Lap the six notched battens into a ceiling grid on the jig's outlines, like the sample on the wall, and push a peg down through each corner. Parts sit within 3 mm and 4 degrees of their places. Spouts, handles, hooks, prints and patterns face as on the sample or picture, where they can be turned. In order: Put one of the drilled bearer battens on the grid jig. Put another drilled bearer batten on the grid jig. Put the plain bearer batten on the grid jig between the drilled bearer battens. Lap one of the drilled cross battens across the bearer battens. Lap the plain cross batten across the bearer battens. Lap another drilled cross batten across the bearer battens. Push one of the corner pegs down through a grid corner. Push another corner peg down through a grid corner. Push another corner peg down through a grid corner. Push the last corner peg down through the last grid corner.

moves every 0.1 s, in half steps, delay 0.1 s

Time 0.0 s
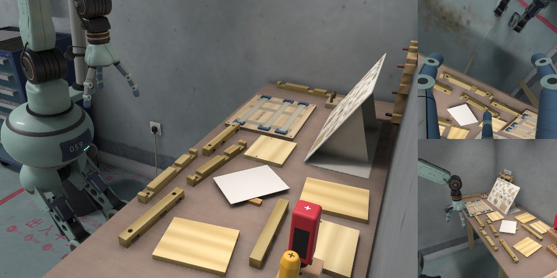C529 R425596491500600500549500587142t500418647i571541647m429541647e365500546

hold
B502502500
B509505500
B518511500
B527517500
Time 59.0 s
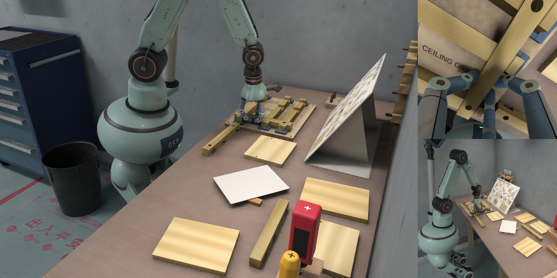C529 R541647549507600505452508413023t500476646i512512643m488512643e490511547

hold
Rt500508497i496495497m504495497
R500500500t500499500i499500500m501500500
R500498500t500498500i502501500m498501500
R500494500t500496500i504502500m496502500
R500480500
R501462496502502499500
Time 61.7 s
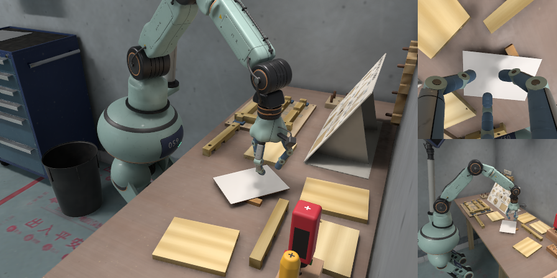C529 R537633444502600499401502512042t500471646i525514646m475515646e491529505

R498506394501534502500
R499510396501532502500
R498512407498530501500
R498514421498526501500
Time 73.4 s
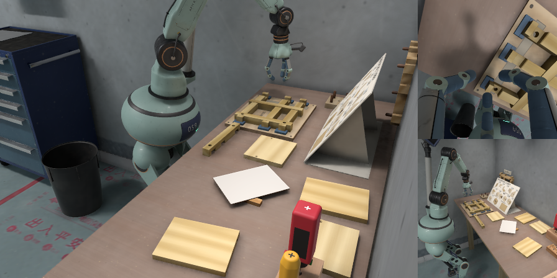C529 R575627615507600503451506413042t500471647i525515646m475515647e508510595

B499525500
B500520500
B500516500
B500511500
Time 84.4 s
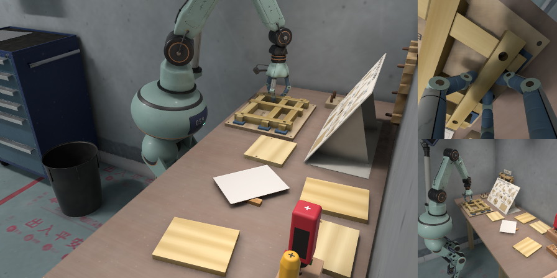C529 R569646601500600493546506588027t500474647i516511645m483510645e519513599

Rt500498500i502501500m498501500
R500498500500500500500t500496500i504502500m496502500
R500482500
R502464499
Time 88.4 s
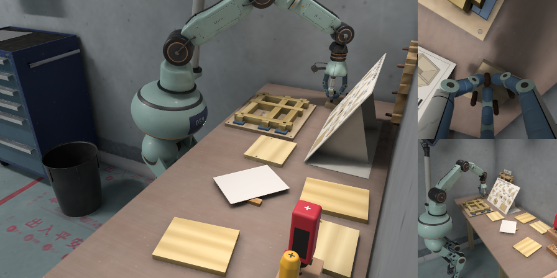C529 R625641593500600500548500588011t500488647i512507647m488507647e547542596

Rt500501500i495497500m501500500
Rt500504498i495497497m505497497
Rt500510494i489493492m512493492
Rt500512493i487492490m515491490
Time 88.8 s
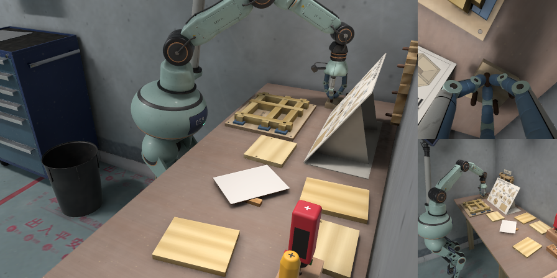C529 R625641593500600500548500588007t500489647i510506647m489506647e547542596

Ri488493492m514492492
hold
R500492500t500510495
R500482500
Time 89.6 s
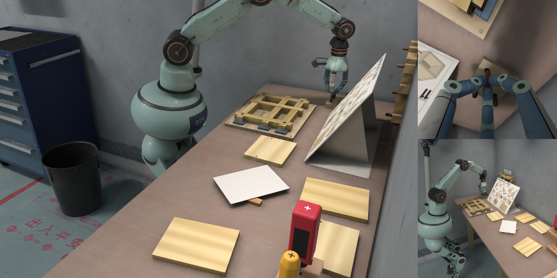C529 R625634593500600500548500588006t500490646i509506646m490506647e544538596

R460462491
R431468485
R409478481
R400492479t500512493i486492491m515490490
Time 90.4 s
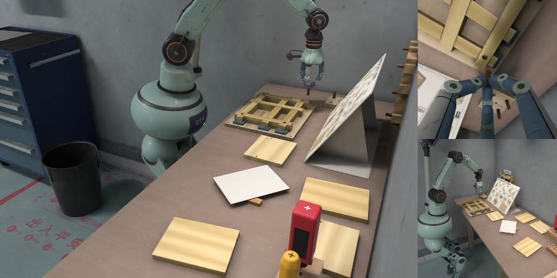C529 R595628586501600500548499588005t500491646i509506646m490506646e523517592

R489512497t500510494i487493492m514490491
R498504499t500510495i488493493m513491492
hold
hold
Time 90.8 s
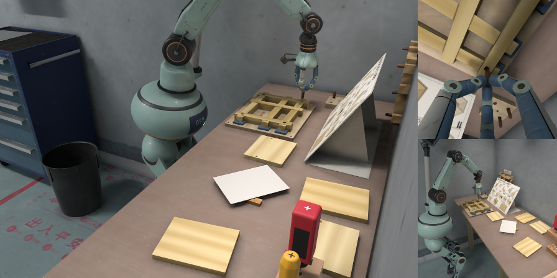C529 R593630586500600500548500588006t500490646i509506646m490506646e523517592

R500508500
R499516498
R499516496
R498514499
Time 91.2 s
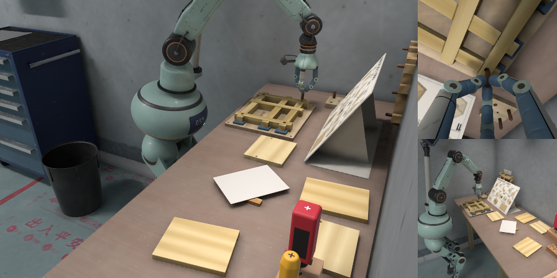C529 R593632586500600500548500588006t500490646i509506646m490506646e524518592

R498512501
R500508500
R500508500t500512494i486493492m515490490
Rt500513493i485491491m517489489
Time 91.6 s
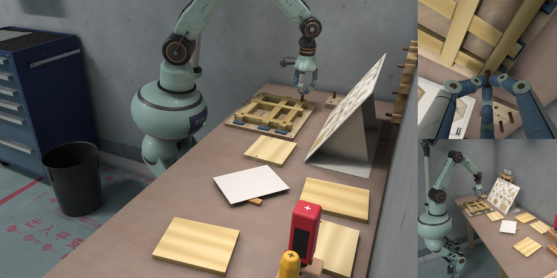C529 R593634585501600500548500588005t500490646i509505646m490506646e524518592

Rt500515492i483490489m518488488
hold
R501510502t500517490i480489486m521487485
R501518502t500521486i475486481m526484479
R500528500t500522486m527483478
R500534500
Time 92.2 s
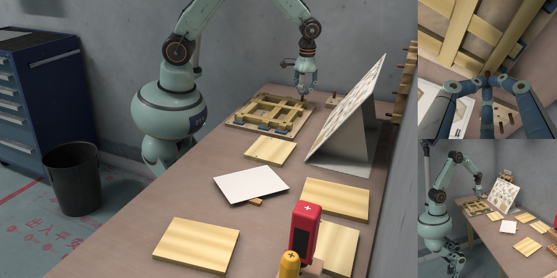C529 R593635585501600500548500588004t500492645i508505645m490506646e525519592

R498542501i474485480m528484479
R498546501
R498546501
R499540502
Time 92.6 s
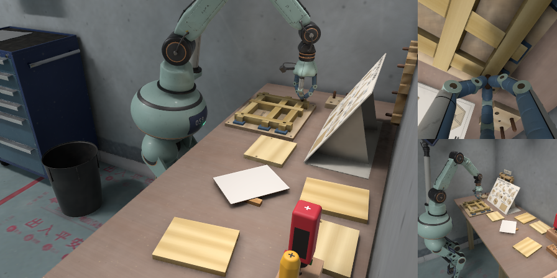C529 R593640585501600500548500588004t500492645i508505645m490506646e527521591

R499532502
R500526500
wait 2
R501516502t500511494i486492492m515491491
R501508502t500501500i499500500m501500500
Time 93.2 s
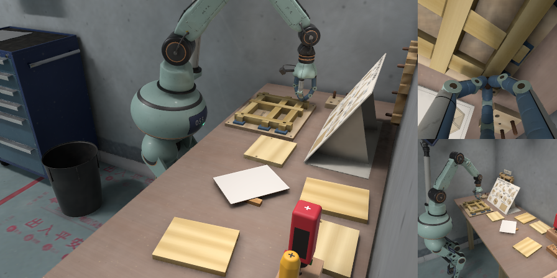C529 R593641585501600500548499588004t500492645i508505645m490506646e528521591

R500502500t500498500i502501500m499501500
R500500500t500496500i503502500m497502500
R500496500t500496499i503502499m497502499
R500490500
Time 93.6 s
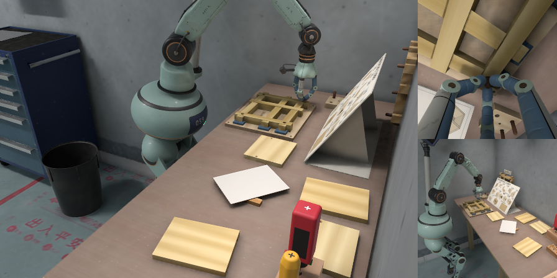C529 R593640585500600500548500588011t500488646i511507645m487508646e527521591

Rt500497500i502501500m499500500
Rt500497501i502501501m499500501
Rt500497501i502501502
hold
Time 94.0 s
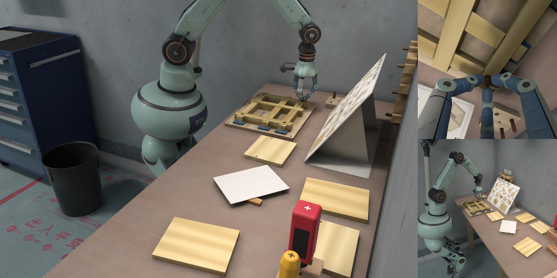C529 R593639585500600500548500588018t500483646i514509646m485508646e527520592

Rt500504501i498498501m504498500
Rt500504500i497497500
Rt500505500i496497500m504498500
Rt500505500i496498500m504498500
Ri496498500m500500499
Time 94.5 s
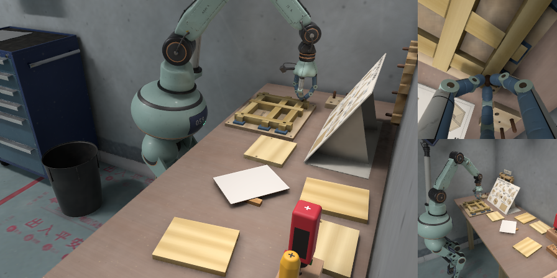C529 R593639585500600500548500588009t500489647i511506647m488507647e527520592

Rt500505500i495498500m499500500
Rt500507496i490494494m512493494
Rt500514491i482489487m521488487
Rt500515490i480488485m523487485
R500508500i481490486m521488486
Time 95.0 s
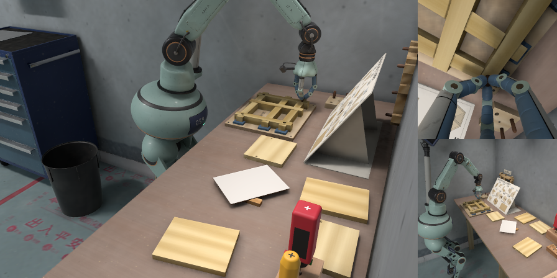C529 R593639585500600500548500588004t500492646i509504646m490506646e527520592

R500514500
R500520500t500515491i480490485m522488485
R500524500t500517489i477489483m525486482
R498526501t500519488i475487481m527485480
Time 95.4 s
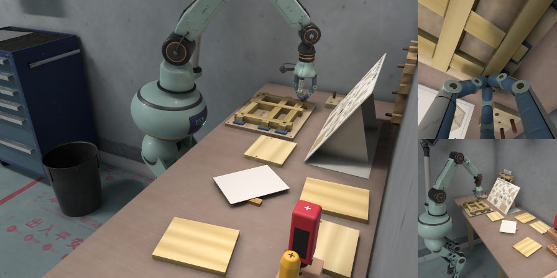C529 R593640585501600500548500588004t500492645i509504645m489506646e527520591

R500528500t500520487i474486480m528484479
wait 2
R501532502
R501536502
hold
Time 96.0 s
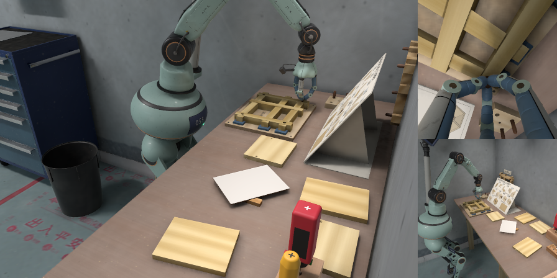C529 R593640585502600500548499587003t500492645i509503644m489505645e528521591

hold
R500518500t500515492i480490487m522488486
R500504500t500505497i493496496m508496496
R500502500t500499500i501500500m499500500
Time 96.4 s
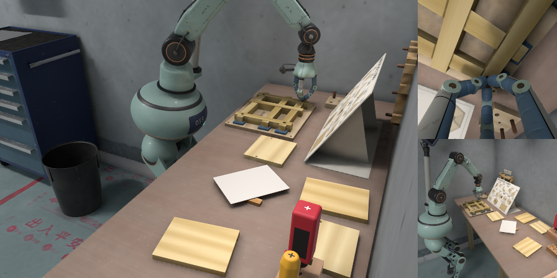C529 R593640585501600500548500588005t500491645i509504645m489506646e527520592

R500498500t500497500i502501500m498501500
R500482500t500496500i503502500m496502500
R505464503t500490500i508506500m493504500
R529458514t500491501i508506501
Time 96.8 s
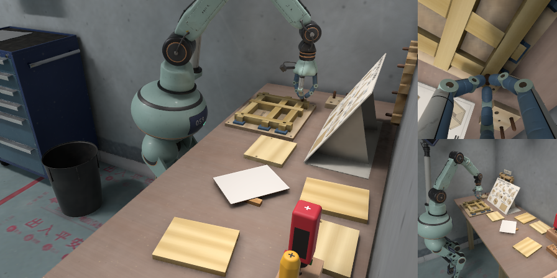C529 R593635586500600500548500588015t500485645i513506645m485508646e525519592

R556464527m496503501
R582478538t500497501
R595492545i501501501
R599500546
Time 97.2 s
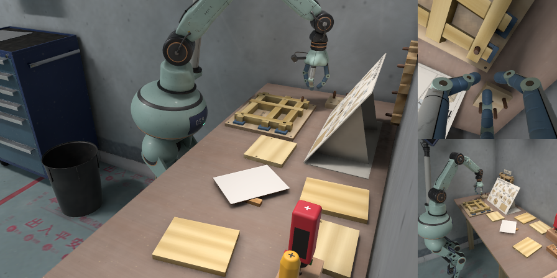C529 R609630593500600500548500588027t500479646i519510646m481511647e534525595

R597504547
R585510542
R570516534
R549520523
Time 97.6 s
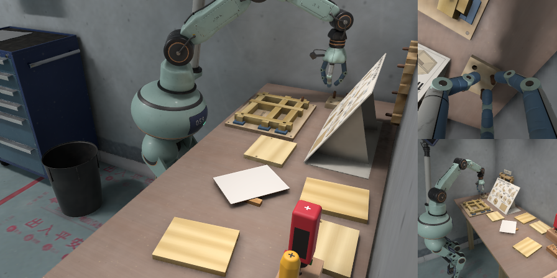C529 R628632602499600500548500588028t500478646i519511647m481511647e547540600

R527520513
R512512505
hold
R500502500500500500500
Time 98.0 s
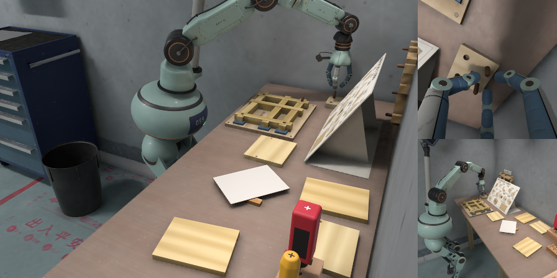C529 R632634604500600500548500588028t500478646i519511647m481511647e549545601

hold
hold
R498510501
R498522499
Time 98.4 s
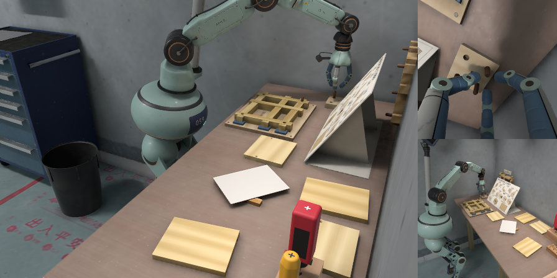C529 R632635604500600500548500588028t500478646i519511647m481511647e550545601

R498528499
R500526500
R500520500
R500512500
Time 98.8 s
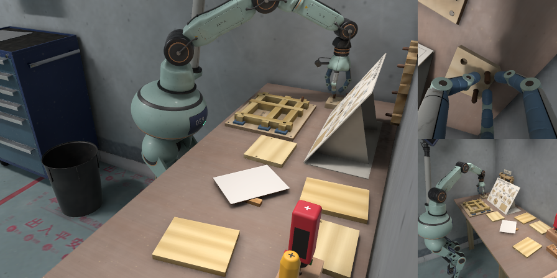C529 R632641604500600500548500588028t500478646i519511647m481511647e551547601

hold
R500502500
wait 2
Rt500504500i495498500m505498500
hold
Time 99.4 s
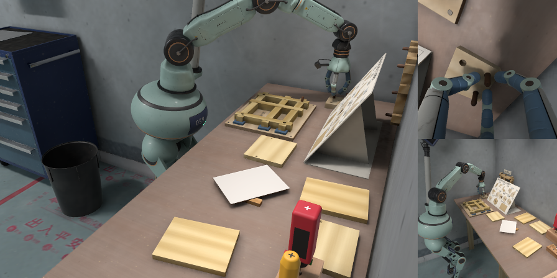C529 R632641604500600500548500588026t500479646i518510647m481511647e551547601

Rt500504500i495497500m505497500
Rt500504500i495497500m505497500
Rt500504500i495497500m505497500
Rt500504501i495497500m505497500
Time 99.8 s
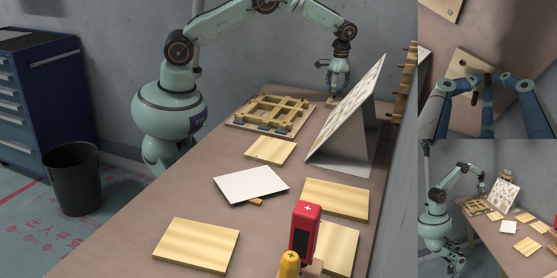C529 R632641604500600500548500588013t500485646i512507647m488507647e551547601

Rt500504500i495497499m505497499
Rt500505500i495497500m505497500
Rt500503498i495497497m505498497
Rt500508496i488493493m512493493
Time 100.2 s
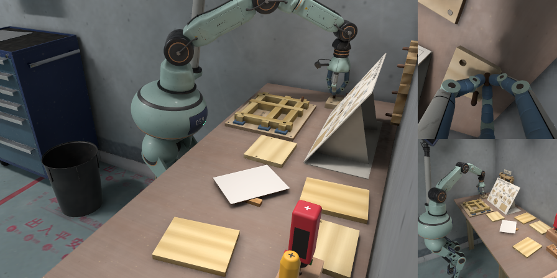C529 R632641604500600500548500588007t500487647i510506648m490506648e551547601

Rt500514492i482490487m518490487
Rt500515491i481489486m519489486
R500498500i481490487m519489487
R500490500
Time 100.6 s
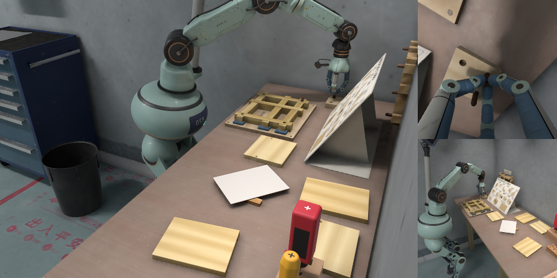C529 R632641604500600500548500588005t500488646i508505646m491505646e551547601

R500482500
R500472500
R500462500
R496460501
